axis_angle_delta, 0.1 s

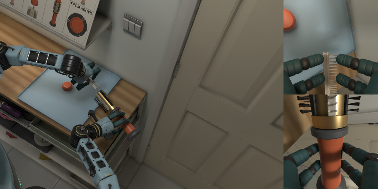R 570 40 104, 92 10 -39, 39 -6 92, 34, tips 18 -25 130, 19 25 130, -19 24 130, -19 -24 130. L 546 297 112, 44 21 -87, 88 12 47, 17, tips 19 15 108, 19 -18 108, -19 -17 108, -19 16 108. Base. Camera 178 -460 1213, 40 42 -81, 84 -53 13

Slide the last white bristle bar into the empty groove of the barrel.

right position: -0.3 0.4 -0.2; rotation: 0.92 0.06 0.38 1.6; gripper: 1.9; thumb: 0.0 3.0 -1.3; index: 0.1 -4.6 -2.9; middle: 0.1 -4.5 -2.9; ring: 0.1 4.5 -2.9
left position: 0.9 -1.4 2.4; rotation: 0.53 -0.31 -0.78 3.3; gripper: 0.2; thumb: 0.0 -0.2 -0.1; index: 0.0 0.4 -0.2; middle: 0.0 0.4 -0.2; ring: 0.0 -0.4 -0.2
base: 0.0 0.0 0.0
